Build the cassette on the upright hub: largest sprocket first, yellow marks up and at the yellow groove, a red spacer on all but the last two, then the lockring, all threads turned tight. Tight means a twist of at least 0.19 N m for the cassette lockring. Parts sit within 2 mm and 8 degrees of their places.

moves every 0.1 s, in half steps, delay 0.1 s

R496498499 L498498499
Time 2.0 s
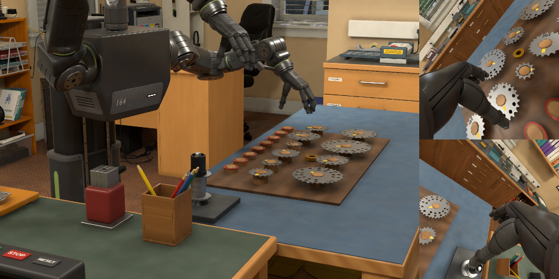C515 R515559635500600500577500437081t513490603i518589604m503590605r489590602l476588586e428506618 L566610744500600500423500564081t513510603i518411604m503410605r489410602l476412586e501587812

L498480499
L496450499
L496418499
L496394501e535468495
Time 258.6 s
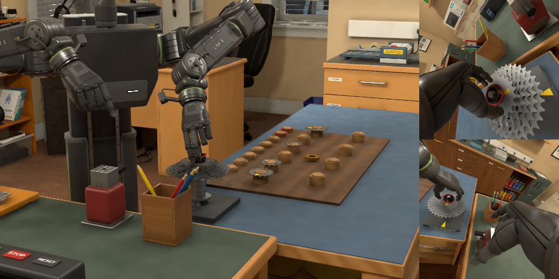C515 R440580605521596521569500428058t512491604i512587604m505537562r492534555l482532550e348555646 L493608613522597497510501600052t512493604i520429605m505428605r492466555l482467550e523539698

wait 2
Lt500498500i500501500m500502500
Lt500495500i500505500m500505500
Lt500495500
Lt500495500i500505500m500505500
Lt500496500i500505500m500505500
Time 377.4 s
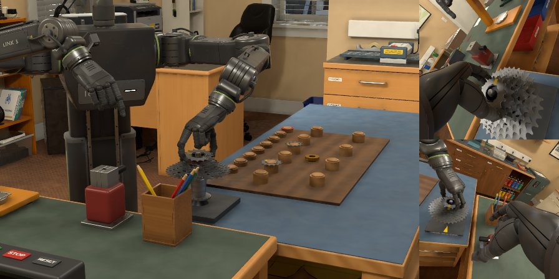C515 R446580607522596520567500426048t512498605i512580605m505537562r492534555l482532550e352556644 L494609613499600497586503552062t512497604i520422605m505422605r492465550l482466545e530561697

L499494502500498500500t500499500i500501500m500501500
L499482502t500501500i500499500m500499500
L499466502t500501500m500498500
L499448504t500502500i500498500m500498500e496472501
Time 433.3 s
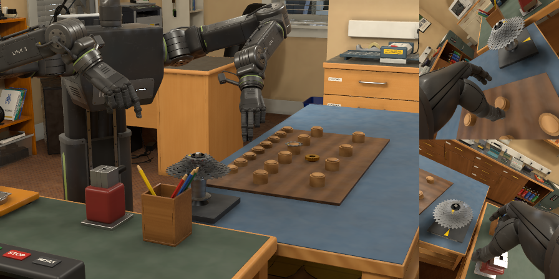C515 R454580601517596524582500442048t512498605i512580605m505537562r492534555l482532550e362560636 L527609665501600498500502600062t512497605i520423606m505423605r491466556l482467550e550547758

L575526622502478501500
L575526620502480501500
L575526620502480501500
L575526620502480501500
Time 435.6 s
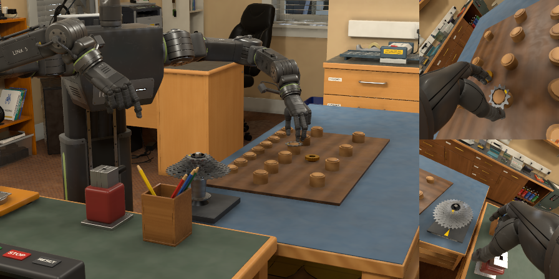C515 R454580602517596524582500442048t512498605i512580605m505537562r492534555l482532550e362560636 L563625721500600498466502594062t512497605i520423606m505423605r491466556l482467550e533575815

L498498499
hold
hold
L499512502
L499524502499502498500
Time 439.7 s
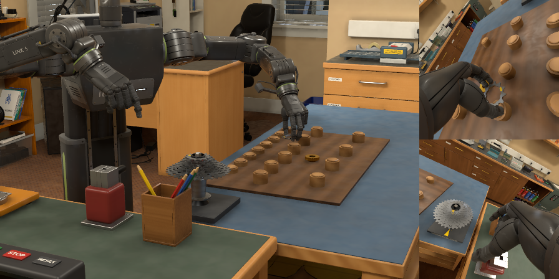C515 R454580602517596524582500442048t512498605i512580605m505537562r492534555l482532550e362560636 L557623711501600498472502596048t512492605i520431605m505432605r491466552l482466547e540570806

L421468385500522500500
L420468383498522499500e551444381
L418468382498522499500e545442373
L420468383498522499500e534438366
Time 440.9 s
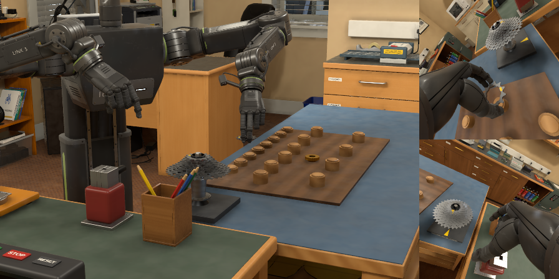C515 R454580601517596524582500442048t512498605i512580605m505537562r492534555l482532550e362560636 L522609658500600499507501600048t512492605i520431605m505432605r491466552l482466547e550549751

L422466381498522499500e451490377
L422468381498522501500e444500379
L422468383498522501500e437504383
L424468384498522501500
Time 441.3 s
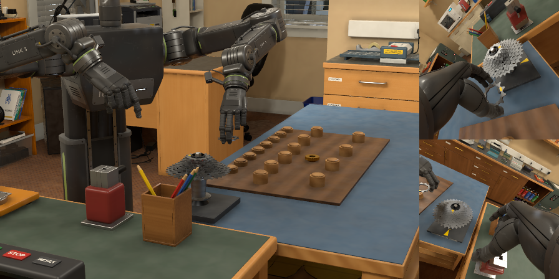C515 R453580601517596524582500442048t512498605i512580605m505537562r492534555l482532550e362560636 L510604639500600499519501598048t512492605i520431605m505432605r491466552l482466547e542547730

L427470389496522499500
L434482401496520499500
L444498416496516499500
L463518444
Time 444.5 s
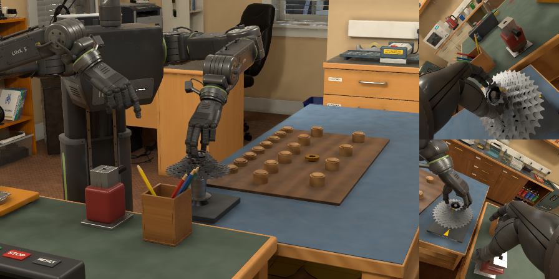C515 R453580601517596524582500442048t512498605i512580605m505537562r492534555l482532550e362560636 L493606613496600499536502593048t512492605i520431605m505432605r491466552l482466547e526556706

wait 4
L499500504
hold
L499502504
hold
hold
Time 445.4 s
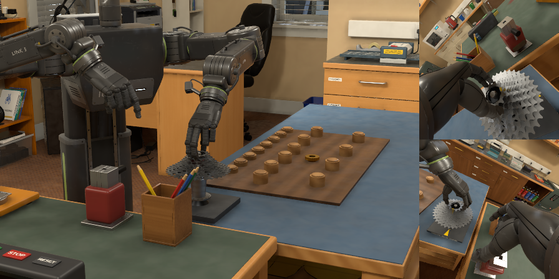C515 R453580601517596524582500442048t512498605i512580605m505537562r492534555l482532550e362560636 L493607613496600499536502593048t512492605i520431605m505432605r491466552l482466547e526557706

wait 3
L501500502500498500500t500498500m500501500
Lt501500500i500500501m500500501
Lt500501500i500499500m500499500
L501498504t500502500i500498500m500498500
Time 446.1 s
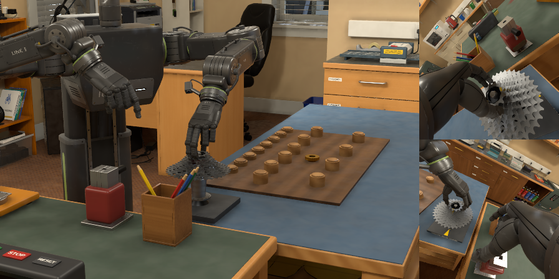C515 R453580601517596524582500442048t512498605i512580605m505537562r492534555l482532550e362560636 L493607613496600499536502593049t512492605i520431605m505432605r491466552l482466547e526557706

L499488504t500503500i500497500m500497500e496490499
L499474504t500503500i500496500m500496500
L499454502t500504500i500494500m500493500r500500501l500500501
L501444504r500500502l500501502
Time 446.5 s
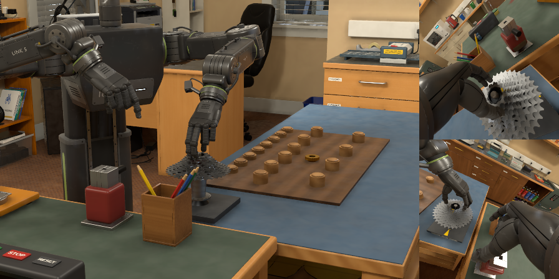C515 R453580601517596524582500442048t512498605i512580605m505537562r492534555l482532550e362560636 L493606613496600499536502593054t513495605i520428606m505429605r491466552l482466547e525555706

L501454504l501501502
Lr500500502l501501502
hold
hold
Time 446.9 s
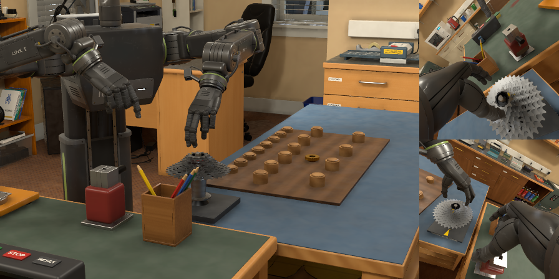C515 R453580601517596524582500442048t512498605i512580605m505537562r492534555l482532550e362560636 L493599613496600499536502593062t513498605i520423605m505424605r491466554l482467549e525552706

hold
Lr500501501
B501500507
B502501519
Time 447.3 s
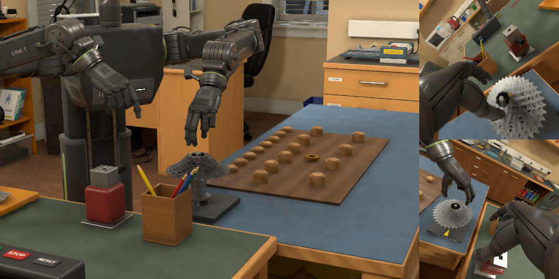C515 R453580601517596524582500442048t512498605i512580605m505537562r492534555l482532550e362560636 L493598613496600499535502593062t513498605i520423605m505423605r492466555l482467550e525552706

B503501533
B505501546
B506502556
B507502564
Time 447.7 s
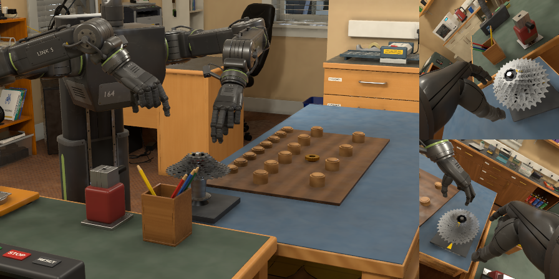C515 R475580606514596526589500454048t512498605i512580605m505537562r492534555l482532550e380560627 L513598623497600499522502597062t513498605i520423605m505423605r492467556l482467550e532552720

B508502570
B508502573
B508502573
B508502571
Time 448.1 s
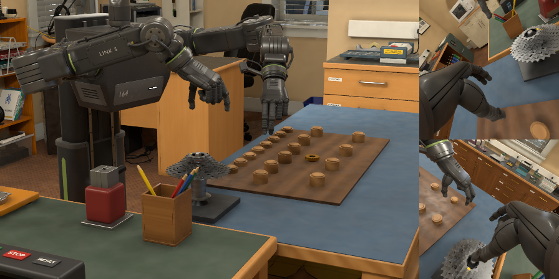C515 R508580618507596529597500474048t512498605i512580605m505537562r492534555l482532550e411560619 L542598643497600498501502600062t513498605i520423605m505423605r492467556l482468550e539552742

B507503566
B506502558
B505501548
B504501536
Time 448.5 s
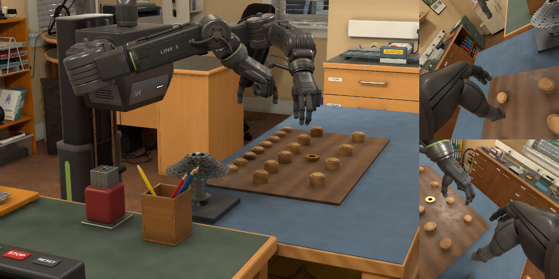C515 R531580633503596529600500491048t512498605i512580605m505537562r492534555l482532550e432560617 L560598663497600498484502599062t513498605i520423605m505423605r492467556l482467550e541552758

B502501523
hold
hold
hold
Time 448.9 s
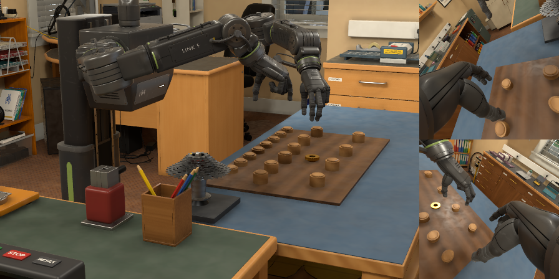C515 R538580639501596529600500496048t512498605i512580605m505537562r492534555l482532550e443560617 L565598670497600497479502598062t513498605i520423605m505423605r492467556l482467550e541552766

hold
hold
hold
hold
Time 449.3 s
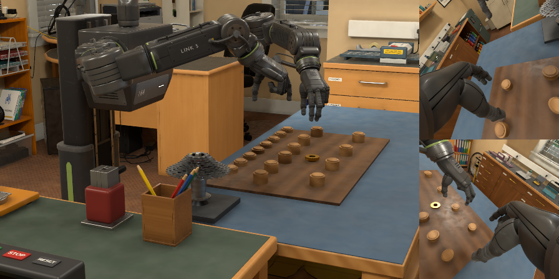C515 R538580638501596530600500496048t512498605i512580605m505537562r492534555l482532550e443560617 L565598670497600498479502598062t513498605i520423605m505423605r492467556l482467550e541552766

hold
hold
R499498512 L502510515500486500500t500497500i500505500m500505501
R498498522 L505522528500472500500
R497498534 L508530539500462500500t500497500m500505500
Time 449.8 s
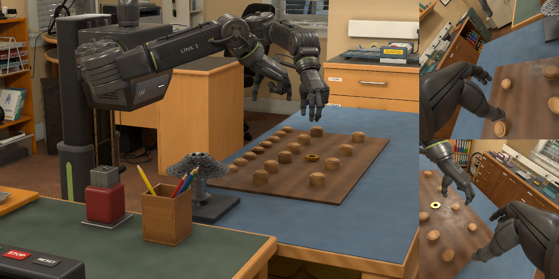C515 R538580639501595530600500496048t512498605i512580605m505537562r492534555l482532550e443560617 L566600671497600498473502596057t513496605i520427605m505427606r492467556l482467550e541551767

R497498541 L509534544500458500500t500497500i500502500
R496498546 L509534544501456498500t500497500
R496498551 L509536544501456498500t500499500i500501500m500502500e497472518
R496498553 L509536544501456498500t500494500i500504500m500504500r500499498l500500499e496474514
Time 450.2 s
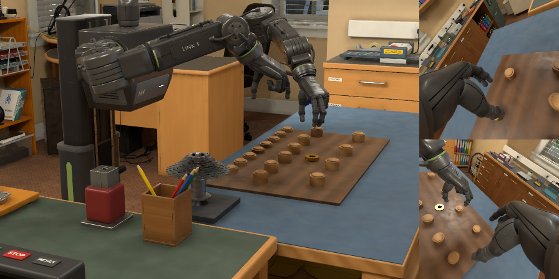C515 R538580645501596529600500496048t512498605i512580605m505537562r492534555l482532550e443560618 L567605677498600497454502589052t513494605i520429605m505429605r492467556l482468550e541549771

R497498557 L509536544502454501500t500501500i500501500m500501500r500499500l500500501
R496498561 L509536544502454501500t500494500i500503500m500502500r500500499l500499500
R495498563 L509536544502454501500t500501500i500498500m500497500r500500501l500500501
R495500563 L509536544502456501500
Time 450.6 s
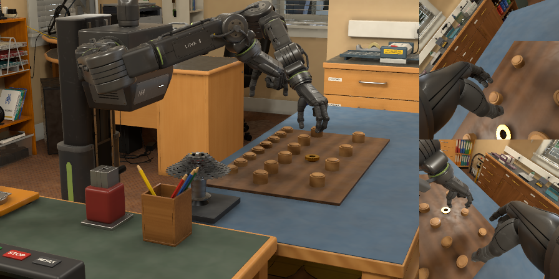C515 R537580653501596529600500496048t512498605i512580605m505537562r492534555l482532550e445559618 L569611683499600498434501575047t513491605i520431605m505432605r492466555l482467550e541545774

R496500561 L509534544501456498500
R496498559 L509536544501454498500m500499500
R495498555 L509536542502454499500
R496498551 L509538542502454501500e501508490
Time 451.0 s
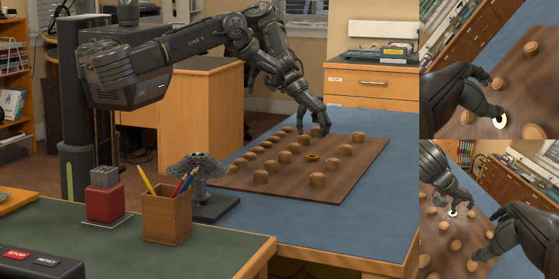C515 R537580664501596529600500496048t512498605i512580605m505537562r492534555l482532550e448558619 L571617691500600498415501553050t513492605i520429605m505429605r492466556l482467550e541546775

R496498545 L509538542502456501500
R497498541e515490506 L509540542502456501500
R496498536 L509542542502456501500
R497498534 L507544535502462501500
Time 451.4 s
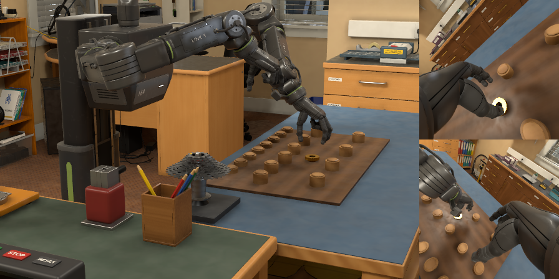C515 R537580670501596529600500496048t512498605i512580605m505537562r492534555l482532550e450558620 L572623696500600499406500534050t513492605i520429605m505429605r492466556l482467550e541546774

R496498528 L505544528501470498500
R497500520 L503532519
L501518511
hold
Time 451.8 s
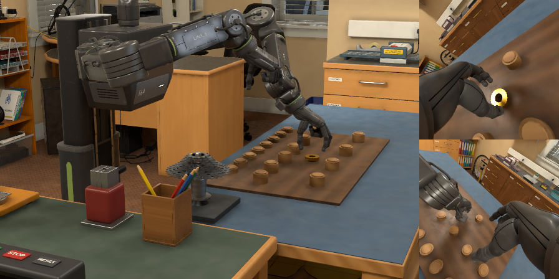C515 R537580674501596529600500496048t512498605i512580605m505537562r492534555l482532550e451557621 L574630701500600499402500519050t513492605i520429605m505429605r492466556l482467550e542550773

R499498504
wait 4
L498498501
hold
hold
L498512501
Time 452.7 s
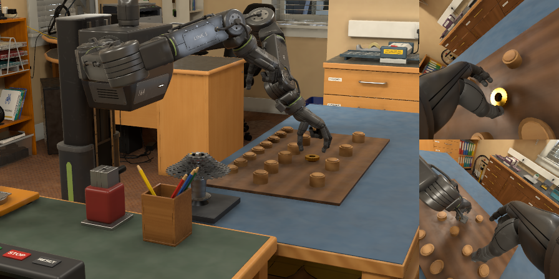C515 R537580674501596530600500496048t512498605i512580605m505537562r492534555l482532550e452556621 L574630701500600500402500519050t513492605i520429605m505429605r492466556l482467550e542550773

L498526501501500502500
L499532504
L499530504
L497520503
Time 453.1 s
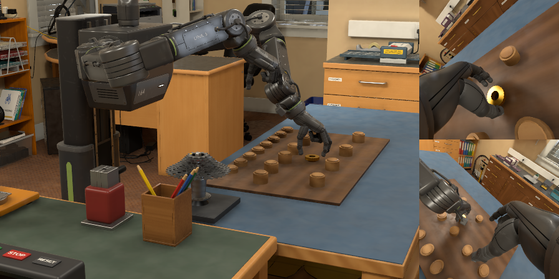C515 R537580674501596530600500496048t512498605i512580605m505537562r492534555l482532550e452556621 L574634701499600500402499519050t513492605i520429605m505429605r492466556l482467550e543553772

hold
hold
L499500502
L499500502
hold
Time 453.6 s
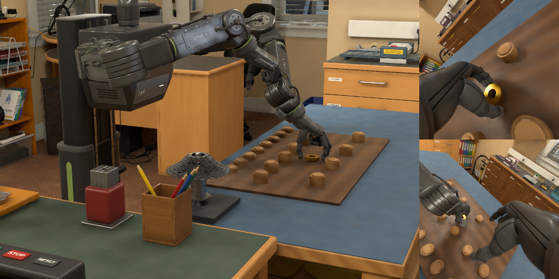C515 R537580674501596530600500496048t512498605i512580605m505537562r492534555l482532550e452556621 L573636701499600500402499519050t513492605i520429605m505429605r492466556l482467550e543554772

hold
hold
L499500502499498498500
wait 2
L499498502500500500500
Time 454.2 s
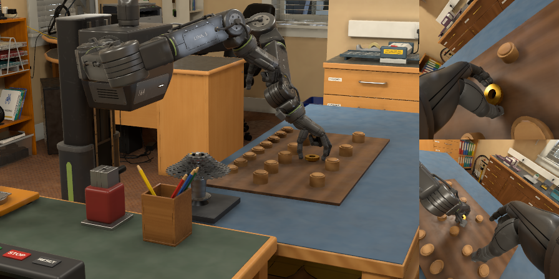C515 R537580674501596530600500496048t512498605i512580605m505537562r492534555l482532550e452556621 L574636701500600500402500518050t513492605i520429605m505429605r492466556l482467550e543554772

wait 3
Lt500499500i500503500m500503500
Lt500493500i500508500m500508500
Lt500490500i500511500m500511500
Lt500490500i500505500m500505500
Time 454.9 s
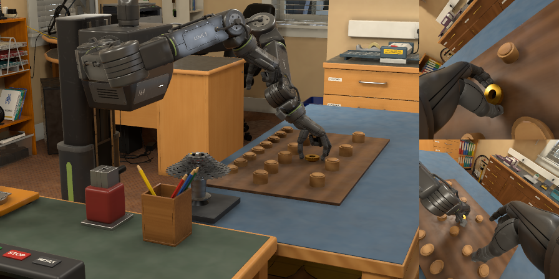C515 R537580674501596530600500496048t512498605i512580605m505537562r492534555l482532550e452556621 L574636701500600500402500518042t513489605i520434605m505434605r492466556l482467550e543554772

Lt500496500i500504500m500505500
Lt500498499m500502499
Lt501494498i499505499m500504498r500500498l501499498
Lt501488497i499506498m500505498
Li499505499r500500497
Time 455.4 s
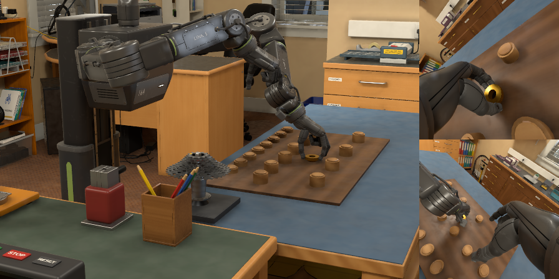C515 R537580674501596530600500496048t512498605i512580605m505537562r492534555l482532550e452556621 L574636701500600500402500518036t513486605i520438606m505438605r492466555l482467550e543554772

Lt501487498i500506499m500506499l500500498
Lr500500498
Lt500488498r500500498l500500498
Lr500500498l500500498
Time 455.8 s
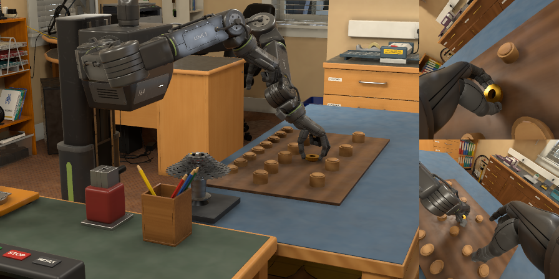C515 R537580674501596530600500496048t512498605i512580605m505537562r492534555l482532550e452556621 L574636701500600500402500518034t513485604i520439605m505438605r492466552l482467547e543554772

hold
Lt501488498i499506499r500500498l500499498
R498498501
R495498496 L498494501
R494498492 L498490501r500499498l500499498
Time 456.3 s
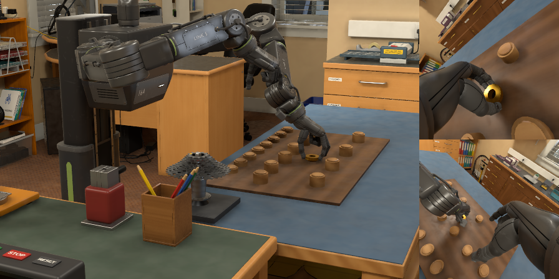C515 R537580674501596530600500496048t512498605i512580605m505537562r492534555l482532550e451557621 L574636701500600500402500518034t512485604i520439605m506438605r492466549l482466544e543554772

R491500487 L497476503
R490500485 L497464503500496500500
R488498482 L492448506500484500500
R488498482 L487436509500472500500r500499499
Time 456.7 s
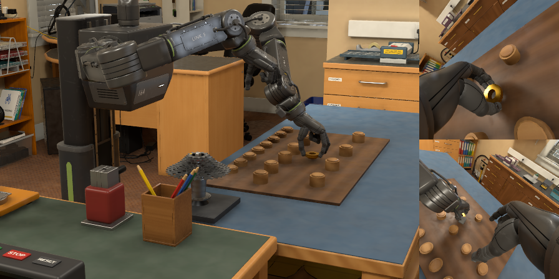C515 R536580672501596530600500496048t512498605i512580605m505537562r492534555l482532550e450557620 L574633701500600500402500518034t512485604i520439605m506438605r492465548l482465543e543553773

R489498480 L482430512500462500500
R489498480 L478426513500458500500e486454484
R489498480 L478426513500454500500e478442475
R488498482 L478426513500452500500e472434467
